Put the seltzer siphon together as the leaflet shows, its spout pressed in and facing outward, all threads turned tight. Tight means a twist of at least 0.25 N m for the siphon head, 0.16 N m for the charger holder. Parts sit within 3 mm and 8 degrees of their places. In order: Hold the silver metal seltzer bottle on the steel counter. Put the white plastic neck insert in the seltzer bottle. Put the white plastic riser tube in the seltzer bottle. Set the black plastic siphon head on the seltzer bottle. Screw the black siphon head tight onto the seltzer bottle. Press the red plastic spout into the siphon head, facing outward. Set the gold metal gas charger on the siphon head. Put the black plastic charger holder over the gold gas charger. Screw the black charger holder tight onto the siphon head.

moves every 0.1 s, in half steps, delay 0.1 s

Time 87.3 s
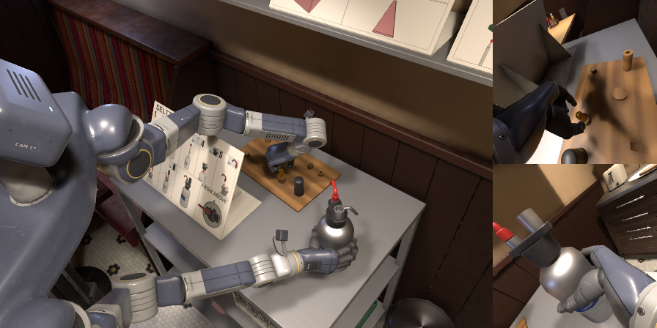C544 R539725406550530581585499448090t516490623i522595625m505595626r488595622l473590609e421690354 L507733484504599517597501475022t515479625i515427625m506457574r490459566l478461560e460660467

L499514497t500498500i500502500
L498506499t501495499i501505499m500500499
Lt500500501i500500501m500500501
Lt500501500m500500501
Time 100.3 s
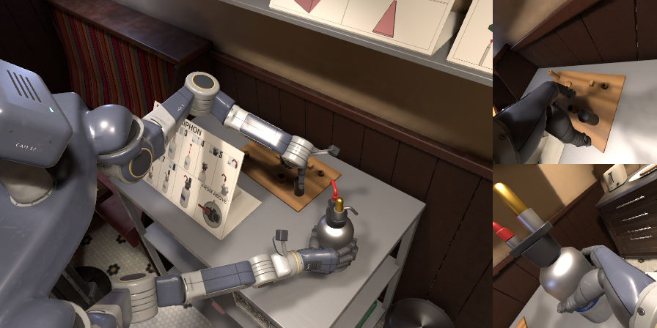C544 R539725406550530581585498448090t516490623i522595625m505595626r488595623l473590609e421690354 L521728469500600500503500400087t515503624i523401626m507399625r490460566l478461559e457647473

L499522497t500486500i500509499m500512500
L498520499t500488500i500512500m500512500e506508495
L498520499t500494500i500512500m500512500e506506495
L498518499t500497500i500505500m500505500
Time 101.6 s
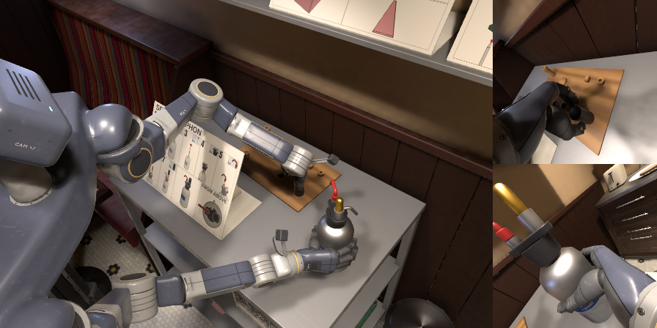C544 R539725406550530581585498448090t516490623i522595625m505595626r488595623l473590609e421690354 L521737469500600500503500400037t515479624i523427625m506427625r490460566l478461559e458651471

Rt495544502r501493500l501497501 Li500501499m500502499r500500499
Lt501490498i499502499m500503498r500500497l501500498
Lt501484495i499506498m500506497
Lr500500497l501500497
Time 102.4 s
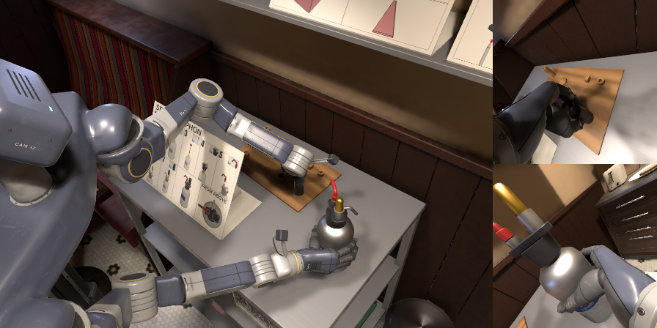C544 R539725406550530581585499448090t516490623i522595625m505595626r489595622l474590609e421690354 L521736469500600500503500400024t515472624i524433625m506433625r490460561l479460555e458651471

L497432491500504500500e495460511
L494418481500506500500r500499498l500499498e491450513
L493422468500510500500e490458510
L492438463500514500500e493464507
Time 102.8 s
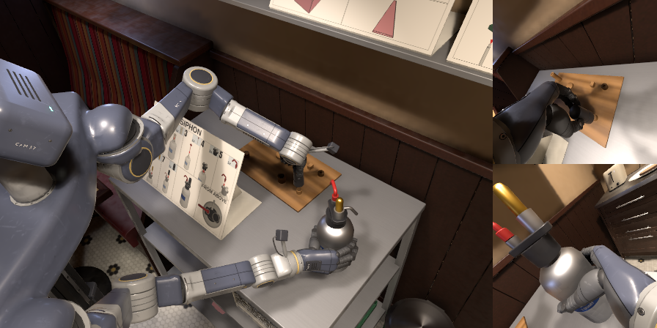C544 R539725406550530581585499448090t516490623i522595625m505595626r489595622l474590609e421690354 L520723467500600500500500400024t515472624i524433625m506433625r490460558l479459553e456643474

L493456468500512500500t500485496r500499498l500499498
L496470478499508502500
L499484487
Lr499498499
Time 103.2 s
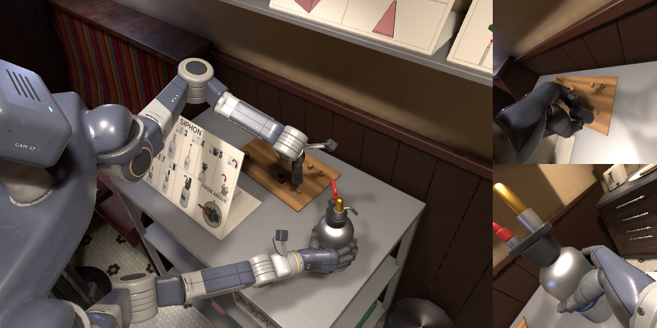C544 R539725406550530581585499448090t516490623i522595625m505595626r489595622l474590609e421690354 L519712460500600500491500400024t515472624i523433625m506433625r490458556l478458551e455637475

L498500499
hold
L497498498
L497488491500504500500
L496476481500506500500
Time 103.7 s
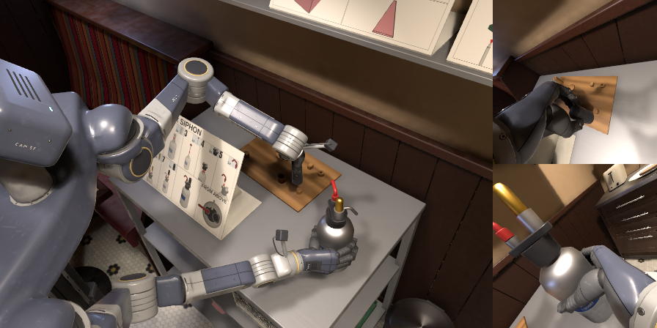C544 R539725406550530581585499448090t516490623i522595625m505595626r489595622l474590609e421690354 L519711460500600500491500400024t515472624i523433625m506433625r490457555l478458551e455637475

L494460469500510500500
L492446458501516498500e501468498
L488432448500518500500e502456497
L486422439500520500500
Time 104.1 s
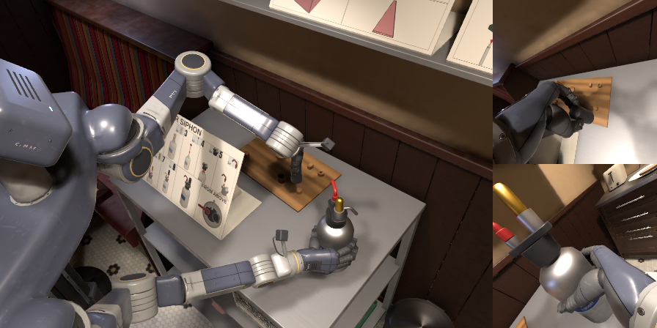C544 R539725406550530581585499448090t516490623i522595625m505595626r489595622l474590609e421690354 L517702452500600500481500402024t515472624i523433625m506433625r490457555l478458551e455632475

L487418438500524500500
L490418437499524502500
L498422433499526502500e515476489
L507426430500528500500e530496482
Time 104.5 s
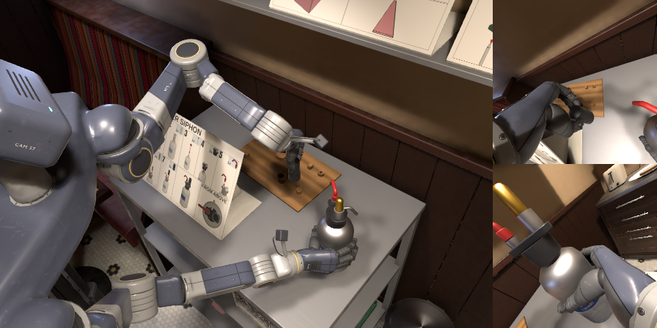C544 R539725406550530581585499448090t516490623i522595625m505595626r489595622l474590609e421690354 L515684439500600500465500406024t515472624i523433625m506433625r490457555l478458551e456623473

L520430429500530500500e540508477
L531436427500532500500e545500470
L542444425500532500500e548486463
L551450426500534500500e550492459
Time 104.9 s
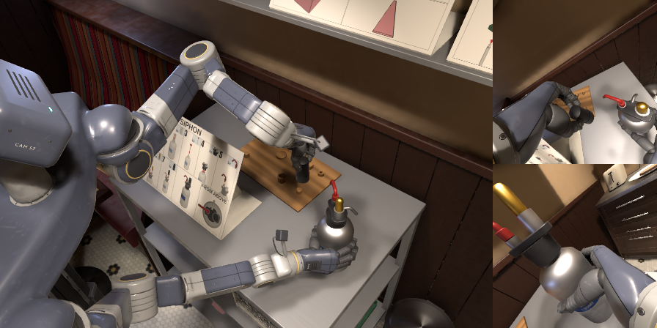C544 R539725406550530581585499448090t516490623i522595625m505595626r489595622l474590609e421690354 L519670425500600500446500416024t515472624i523433625m506433625r490457555l478458551e464623468

L557456428500534500500e546486459
L559460429500534500500e540476457
L554468435498530499500e533480460
L545482446498526499500e527494468
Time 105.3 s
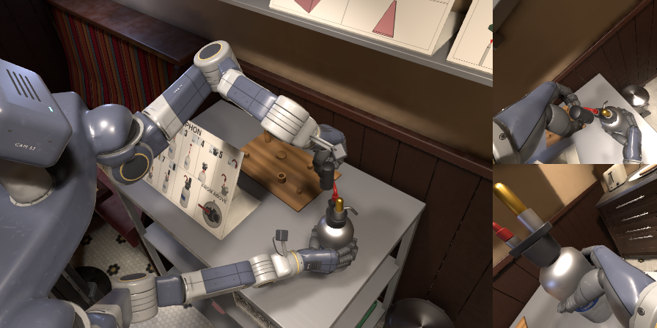C544 R539725406550530581585499448090t516490623i522595625m505595626r489595622l474590609e421690354 L533659407499600500424500435024t515472624i523433625m506433625r490457555l478458551e474618459

L528504466498516499500e514496483
Ri499476500r499492501l499497501 L512518486500506500500e503496495
L502514497501502498500
hold
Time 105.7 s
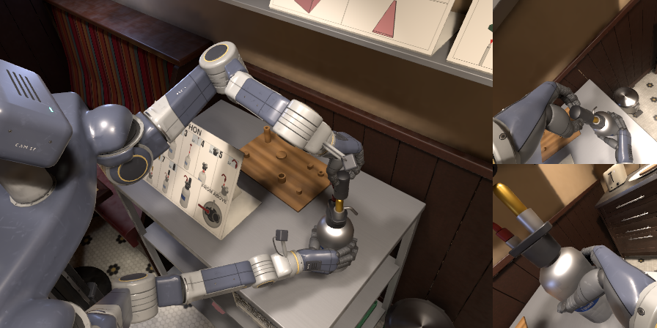C544 R539725406550530581585499448090t516490623i522595625m505595626r488595622l473590609e421690354 L539661401499600500418499443024t515472624i523433625m506433625r490457555l478458551e478617454

hold
hold
L496510495501500498500
L495520494502500497500
L495524497
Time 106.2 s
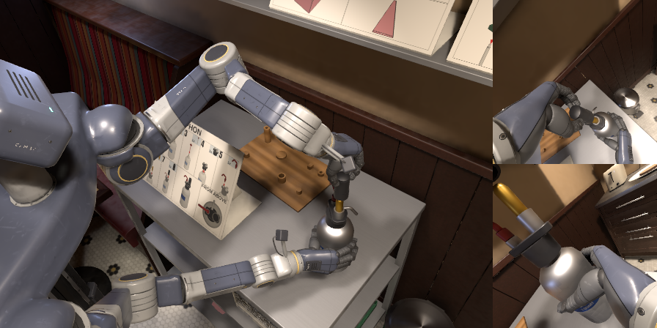C544 R539725406550530581585498448090t516490623i522595625m505595626r488595623l473590609e421690354 L539662401500600500418501443024t515472624i523433625m506433625r490457555l478458551e478617454

L498524499
L498528499
L499530497
L498528499
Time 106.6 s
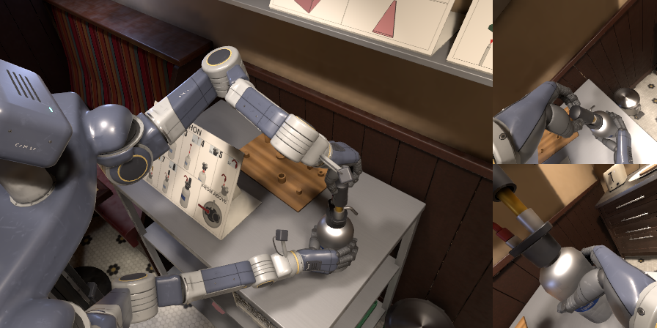C544 R539725406550530581585498448090t516490623i522595625m505595626r488595623l473590609e421690354 L538668401501600501418502443024t515472624i523433625m506433625r490457555l478458551e478621454

L498524499e501508503
L498516499e500502500
L499512497
L499508497
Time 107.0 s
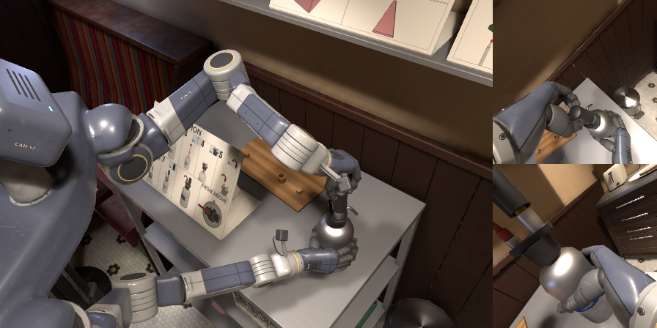C544 R539725406550530581585498448090t516490623i522595625m505595626r488595623l473590609e421690354 L538673401501600501418502443024t515472624i523433625m506433625r490457555l478458551e479623455

L499506497
L498504499
hold
hold
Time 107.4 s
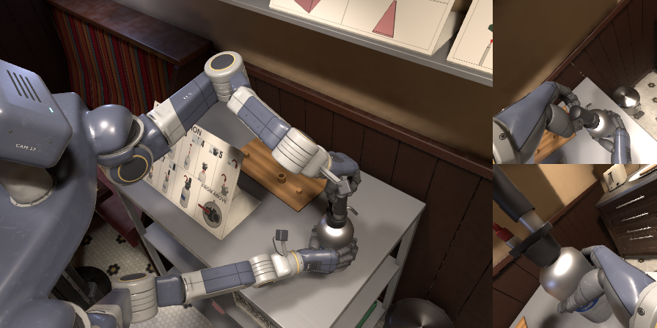C544 R539725406550530581585498448090t516490623i522595625m505595626r488595623l473590609e421690354 L538675401501600501418502443024t515472624i523433625m506433625r490457555l478458551e479623455

hold
L499502497500480500500
L499506497500456500500
L501508496500436500500e536482445
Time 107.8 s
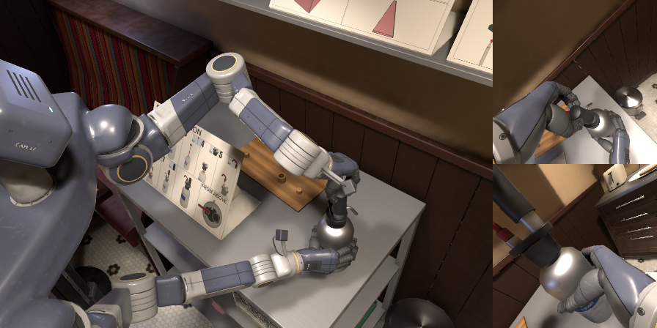C544 R539725406550530581585498448090t516490623i522595625m505595626r488595623l473590609e421690354 L538675401501600501422502438024t515472624i523433625m506433625r490457555l478458551e480624453

L499506497500420500500e535452429
L499504497500414500500e527440422
L499502497498412499500e523450421
L501500498498412499500e520468426
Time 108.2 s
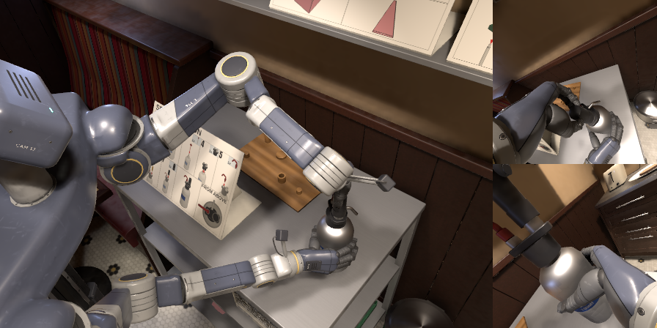C544 R539725406550530581585498448090t516490623i522595625m505595626r488595623l473590609e421690354 L538677401500600501475501403024t515472624i523433625m506433625r490457555l478458551e487616439

L500500500499416502500e518486435
Rr501493500l501497501 L498500499499434502500e513492450
L498500499500460500500t508485496
L498500499500504500500e498492496
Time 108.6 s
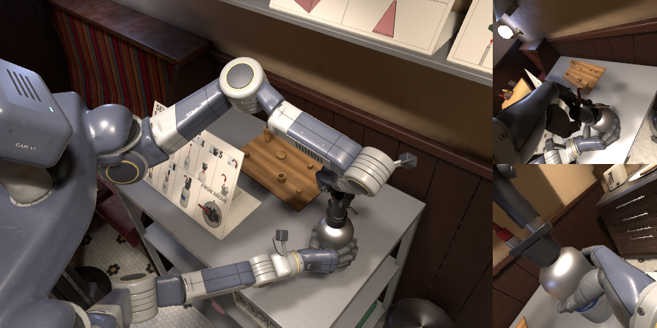C544 R539725406550530581585499448090t516490623i522595625m505595626r489595622l474590609e421690354 L539677401500600500530500405024t509472623i524434625m506432625r490457555l478458551e490611425

L498500499500546500500t511485496e486476517
L498500499498578499500
L498500499499596502500e472488566
L500502500500604500500t503485496i498509498e471514584
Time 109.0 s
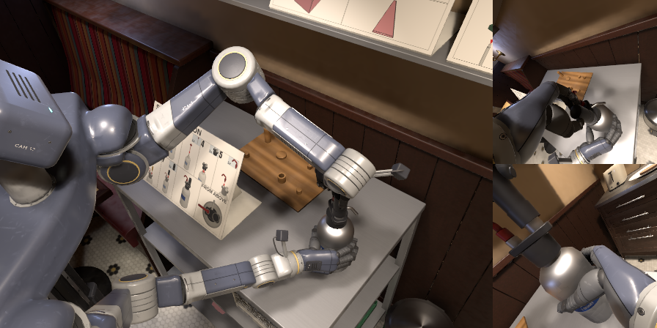C544 R539725406550530581585499448090t516490623i522595625m505595626r489595622l474590609e421690354 L538677401500600500490500400024t517473624i524432625m506435625r490457555l478458551e488607429

L501502498500606500500e466534595
L499502497500604500500e459552601
L499502497498604499500t499484496m501505498e448554600
L499502497498606499500e438564596
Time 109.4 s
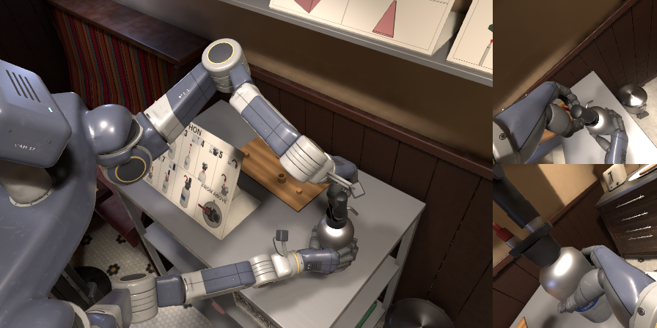C544 R539725406550530581585499448090t516490623i522595625m505595626r489595622l474590609e421690354 L538677401499600500422500437024t518473624i523432625m506435625r490457555l478458551e480613449

L498500496500604500500
L498502496500598500500
L498502496497594501500t500486496i499509498e442506545
L498502496497588501500e458500529
